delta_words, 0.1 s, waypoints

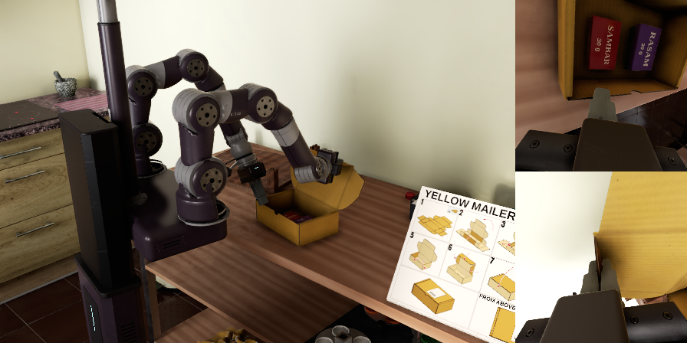R 224 632 1682, 47 23 85, -21 97 -15, 6. L -9 758 1698, 35 90 -27, 45 -41 -79, 0. Base. Camera 845, -1 36 93, 100 3 0

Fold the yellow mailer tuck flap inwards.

R left 33 up 20 near 21 tipnear 7 tipleft 12 close 6 L down 5 near 1 tipaway 0 B500500500
